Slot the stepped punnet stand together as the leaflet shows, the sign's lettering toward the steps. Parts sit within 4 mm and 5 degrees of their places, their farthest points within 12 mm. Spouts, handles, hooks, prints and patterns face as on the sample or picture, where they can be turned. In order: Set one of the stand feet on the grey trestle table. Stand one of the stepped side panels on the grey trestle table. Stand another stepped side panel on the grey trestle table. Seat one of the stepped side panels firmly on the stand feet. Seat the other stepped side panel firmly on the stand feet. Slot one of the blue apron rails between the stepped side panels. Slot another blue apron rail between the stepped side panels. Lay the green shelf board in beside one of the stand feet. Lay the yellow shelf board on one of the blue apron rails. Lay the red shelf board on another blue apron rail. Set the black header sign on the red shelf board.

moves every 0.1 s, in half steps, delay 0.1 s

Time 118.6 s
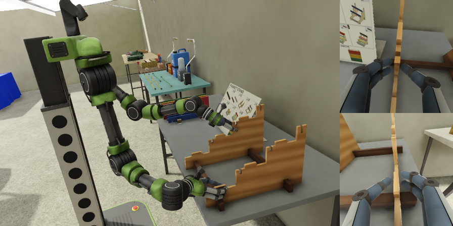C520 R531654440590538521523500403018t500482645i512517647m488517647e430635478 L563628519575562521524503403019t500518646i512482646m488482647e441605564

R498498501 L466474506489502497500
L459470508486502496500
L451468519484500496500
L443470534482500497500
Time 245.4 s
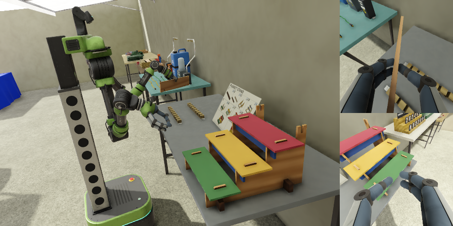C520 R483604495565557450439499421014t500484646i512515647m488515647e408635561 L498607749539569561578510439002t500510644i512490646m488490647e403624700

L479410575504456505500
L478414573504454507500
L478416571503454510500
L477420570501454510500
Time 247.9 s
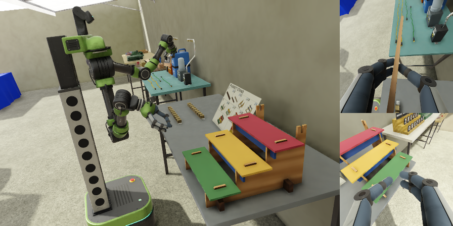C520 R484604489564557449438499421014t500484646i512515647m488515647e410635556 L491568788466569564594529519002t500510644i512490646m488490647e438582718

B504470491
B505466489
B505461488
B506457487
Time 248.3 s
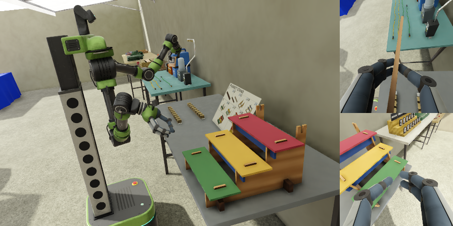C520 R487604473563557447436499423014t500484646i512515647m488515647e414635542 L503568771468569565594529516002t500510644i512490646m488490647e447582703

B506452486
B507448485
B507445484
B508441482
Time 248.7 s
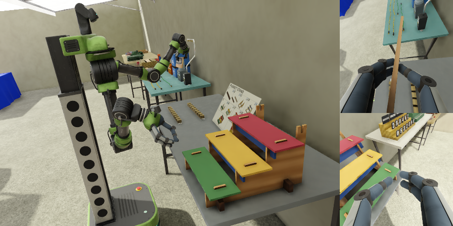C520 R490604446560557444432499427014t500484646i512515647m488515647e421635521 L521568742471569567595530511002t500510644i512490646m488490647e461582680

B508438481
Lt500475486i500524486 B509435480
B509433480
B509430479
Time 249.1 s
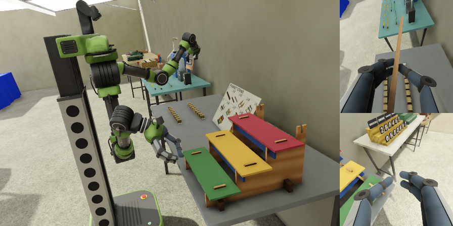C520 R493604414557557441428499431014t500484646i512515647m488515647e428635494 L541568709475569568595530506002t500510644i512490646m488491647e476582651

B509428479
B509426478
B509425477
B509424477
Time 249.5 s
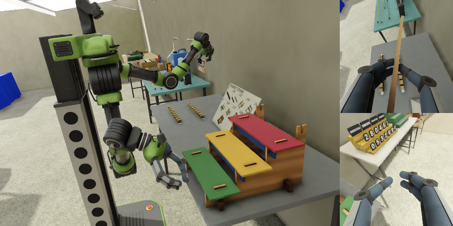C520 R493604383553557438424499435014t500484646i512515647m488515647e433635463 L558568674479569570596530500002t500510644i512490646m488491647e492582616

B510424477
B510424477
B510424477
B510424477
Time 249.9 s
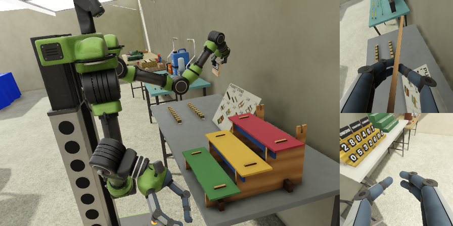C520 R492604346549557434420499440014t500484646i512515647m488515647e437635430 L576568633483568571595530494002t500510644i512490646m488491646e506582579

B510424477
B509425477
B509427478
B509430479
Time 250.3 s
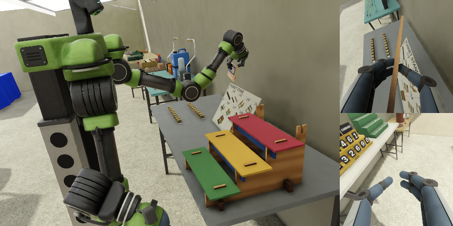C520 R488604310545557431416499445014t500484646i512515647m488515647e439635398 L590567590488568572595530488002t500510644i512490646m488491646e517582542

B509432480
B509434480
B508436481
B508439482
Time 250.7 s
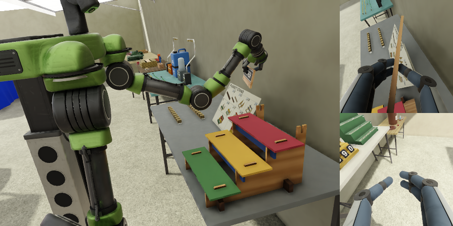C520 R483604279540557429413499450014t500484646i512515647m488515647e439635369 L601568553492568572594530482002t500510644i512490646m488491646e525582508

B507443483
B507447484
B507451485
B506454486
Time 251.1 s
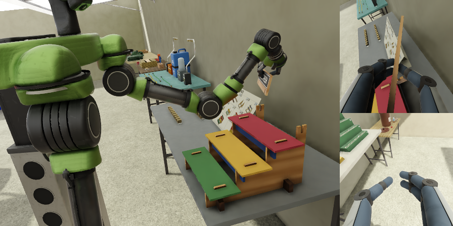C520 R476604250537557427411500455014t500484646i512515647m488515647e437635345 L608567518496568573593530477002t500510644i512490646m488491646e530582480

B506459487
B505463489
B505468491
B503472492
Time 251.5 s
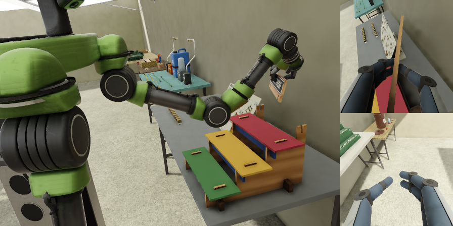C520 R472605235535557426410500457014t500484646i512515647m488515647e435635329 L612567499498568573592530475002t500510644i512490646m488491646e533582461

B503478493
B502483494
B502488496
B501493498
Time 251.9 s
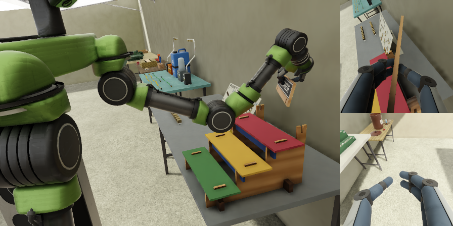C520 R469604227533557425409500459014t500484646i512515647m488515647e434635321 L613567488499568573592530473002t500510644i512490646m488491646e534582451

hold
hold
hold
hold
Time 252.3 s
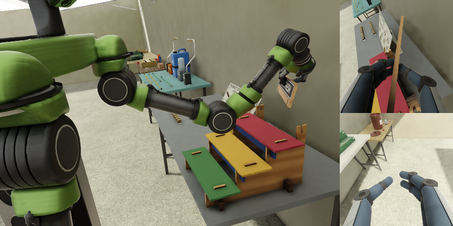C520 R469604227533557425409499459014t500484646i512515647m488515647e434635320 L614568488499569573592530473002t500510644i512490646m488491647e534582450

hold
L498480499
L496464501
L494454502499494498500
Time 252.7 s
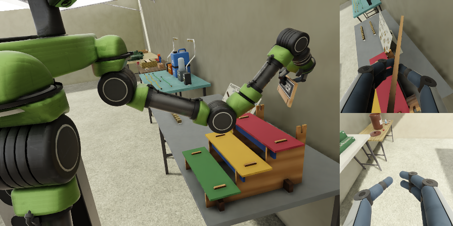C520 R469604226533557425409499459014t500484646i512515647m488515647e434635320 L614565487499568573592530473002t500510644i512490646m488491646e535581450

L492458500501488498500t500476487i500525486m500526485
L491474498503480495500
L491492498505476490500
L490502501507474488500
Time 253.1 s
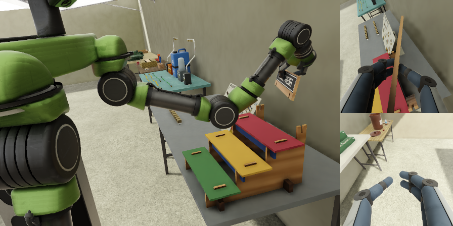C520 R469604226533557425409499459014t500484646i512515647m488515647e434635320 L612561487494567574595527484002t500510644i512490646m488491646e536577449

L489506503506474486500
L488508508504474486500
L486514510503474489500
L487526512503472491500
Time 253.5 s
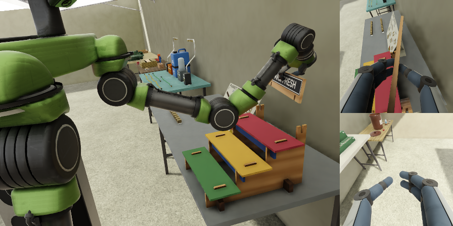C520 R469604226533557425409499459014t500484646i512515647m488515647e434635320 L611562488488566574598520497002t500510644i512490646m488491646e536579448

L487534512503470491500
L487540512505468490500
L486540510507468488500
L488546510508470485500
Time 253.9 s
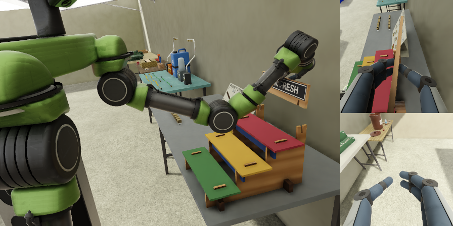C520 R469604226533557425409499459014t500484646i512515647m488515647e434635320 L609569490478565573598513518002t500510644i512490646m488491646e534581448

L490552507508476485500
L493562506507484489500
L495566504
L496560501
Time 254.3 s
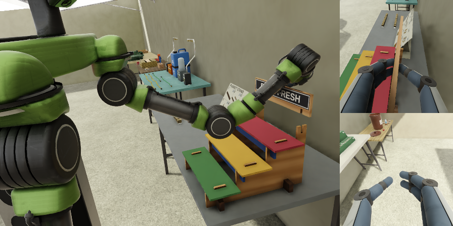C520 R469604226533557425409499459014t500484646i512515647m488515647e434635320 L608578491475564573596507527002t500510644i512490646m488491646e532587447

L498546501
L498526501
hold
hold
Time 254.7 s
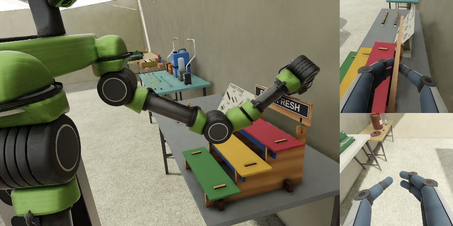C520 R469604226533557425409499459014t500484646i512515647m488515647e434635320 L608585491475564573596507527002t500510644i512490646m488491646e530590447

hold
L498504501499500498500
L498508501501500496500
L498512501
L498510501
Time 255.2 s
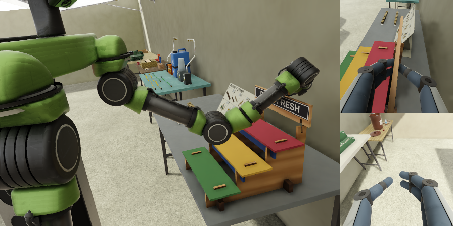C520 R469604226533557425409499459014t500484646i512515647m488515647e434635320 L608586491476564573596505527002t500510644i512490646m488491646e529592447

L498510501
L498512501
L498514501
L498514501
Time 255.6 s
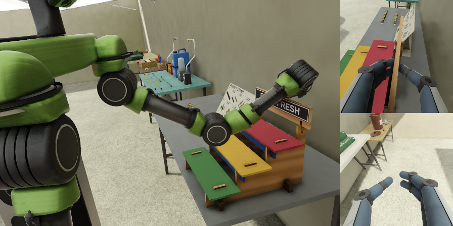C520 R469604226533557425409499459014t500484646i512515647m488515647e434635320 L608588491476564573596505527002t500510644i512490646m488491646e528593447

L496510501
hold
hold
L498500501
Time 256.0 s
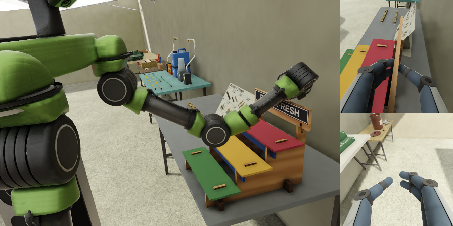C520 R469604226533557425409499459014t500484646i512515647m488515647e434635320 L608589491476564573596505527002t500510644i512490646m488491646e528593447

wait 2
L498502501
L498504501
L498510501
L498512501
L499518502
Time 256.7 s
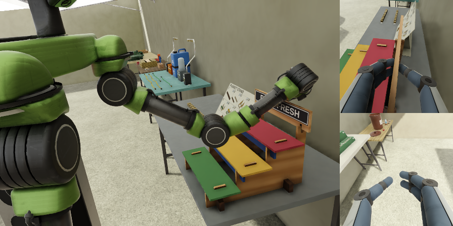C520 R469604226533557425409499459014t500484646i512515647m488515647e434635320 L608591491476564573596505527002t500510644i512490646m488491646e527594447

L499522502
L499526502
L497528503
L497528503
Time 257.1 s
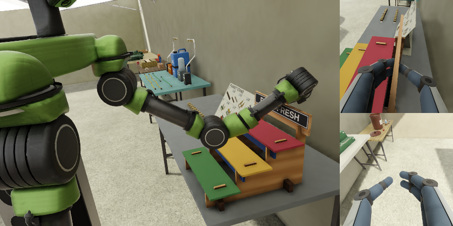C520 R469604226533557425409500459014t500484646i512515647m488515647e434635320 L608595491476564573596505527002t500510644i512490646m488491646e526596447

L497530503
L497530503
L497528503
L497518503
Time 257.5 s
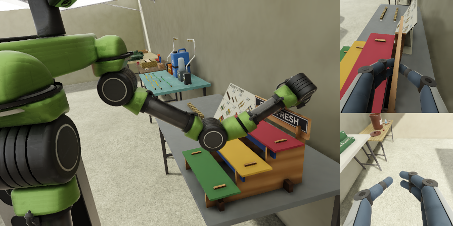C520 R469604226533557425409499459014t500484646i512515647m488515647e434635320 L608600491476564573596505527002t500510644i512491646m488491646e525598447

hold
hold
hold
L499504502t500482492i500519490m500520490
L498500501t500494498i500507497m500507497
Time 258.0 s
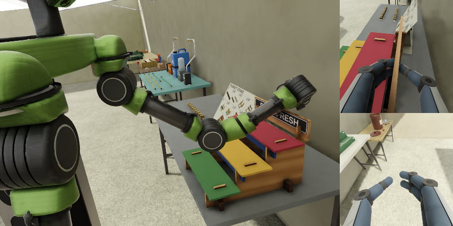C520 R469604226533557425409500459014t500484646i512515647m488515647e434635320 L608600491476564573596505527003t500511645i512490646m488491646e525598447

Lt500501500i500499500m500499500
Lt500502500i500498500m500498500
Lt500503500i500497500m500497500
L498498501t500504500i500496500m500496500
L499486490t500513500i500488500m500487500
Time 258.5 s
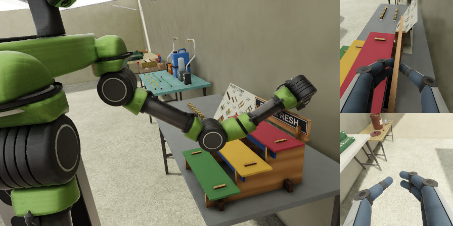C520 R469604226533557425409499459014t500484646i512515647m488515647e434635320 L608600491476564573596505527010t500514645i512487646m488487647e525598447

L503474476t500521500i500480500m500480500
L507462460t500519501i500480501m500480500
L509452453
L507434460
